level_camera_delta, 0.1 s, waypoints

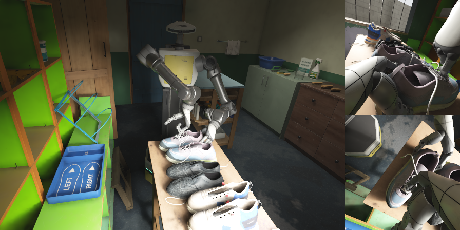R 21 542 961, -78 61 -15, 61 79 3, 62, tips 10 0 134, 16 108 134, 7 47 80, -11 43 71. L 162 633 972, -77 63 -10, -11 2 99, 66, tips 11 -7 134, 28 -89 135, 9 -90 135, -10 -93 131. Base. Camera 869, 2 43 90, 100 -5 0

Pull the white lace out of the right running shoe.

R499497498499501508486t500500500i500489502m500500499r500499500 L505519501502499499486t505450488i495530494m497519497r499507500 B500500499
